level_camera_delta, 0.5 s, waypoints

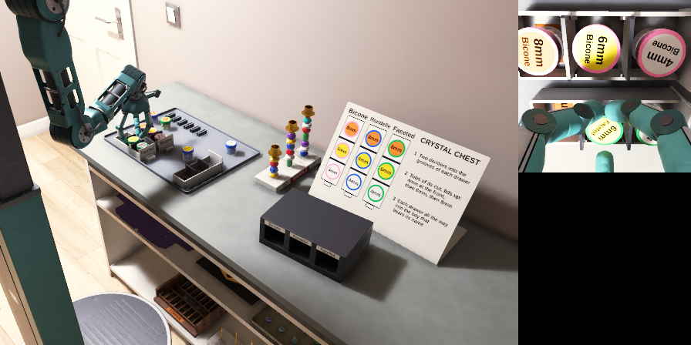R -380 819 1387, 0 100 0, 30 0 -96, 32, tips 0 -10 152, 8 5 152, -46 27 152. Base. Camera 1728, 2 57 82, 100 -3 0

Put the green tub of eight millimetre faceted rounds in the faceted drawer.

R530470570500473500501t500500500i499500499m500500500 B500500500
